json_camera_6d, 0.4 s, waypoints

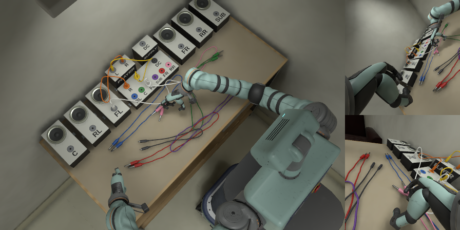R 4 -23 1463, 5 70 71, -98 -10 16, 28, tips 13 11 91, 13 66 92, 5 36 62. L -185 233 1182, -8 9 99, 29 95 -6, 12, tips 14 -22 90, 14 -57 91, 5 -37 62. Base. Camera 1421, 0 -34 -94
{"right": {"position": [0.004, -0.023, 1.463], "rotation": [-0.182, 0.710, -0.680, -0.982, -0.096, 0.163], "gripper": 0.028, "thumb": [0.013, 0.011, 0.091], "index": [0.013, 0.066, 0.092], "middle": [0.005, 0.036, 0.062]}, "left": {"position": [-0.185, 0.233, 1.182], "rotation": [0.954, -0.282, 0.103, 0.290, 0.955, -0.064], "gripper": 0.012, "thumb": [0.014, -0.022, 0.090], "index": [0.014, -0.057, 0.091], "middle": [0.005, -0.037, 0.062]}, "base": [0.000, 0.000, 0.000]}

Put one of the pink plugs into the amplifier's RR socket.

{"right": {"position": [-0.015, -0.038, 1.467], "rotation": [0.084, 0.721, -0.688, -0.995, 0.096, -0.021], "gripper": 0.015, "thumb": [0.014, 0.017, 0.091], "index": [0.014, 0.057, 0.091], "middle": [0.005, 0.036, 0.062]}, "left": {"position": [-0.185, 0.233, 1.182], "rotation": [0.954, -0.282, 0.103, 0.289, 0.955, -0.065], "gripper": 0.013, "thumb": [0.014, -0.022, 0.090], "index": [0.014, -0.057, 0.091], "middle": [0.005, -0.037, 0.063]}, "base": [0.000, 0.000, 0.000]}
